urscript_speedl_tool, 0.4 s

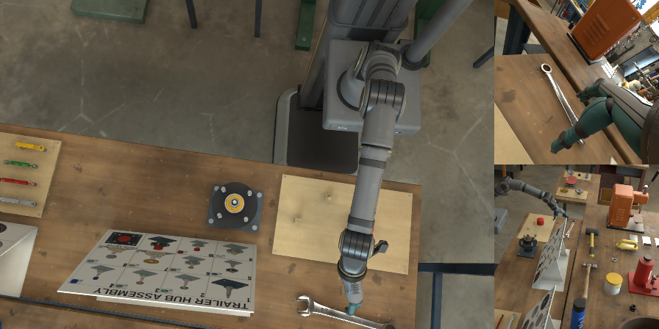R 264 1079 -65, 1 100 1, 9 1 -100, 81, tips 13 -10 103, 18 89 104, 4 89 105. Base. Camera 1172, 1 97 23, 100 -1 0

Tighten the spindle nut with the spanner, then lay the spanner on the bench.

speedl(in_tool([0.003, 0.114, 0.108, 0.01, 0.00, 0.55]), a=5)
rq_move(0)
set_thumb([0.000, 0.000, 0.000])
set_index([0.000, 0.000, 0.000])
set_middle([0.000, 0.000, 0.000])
set_base([0.000, 0.000, 0.000])
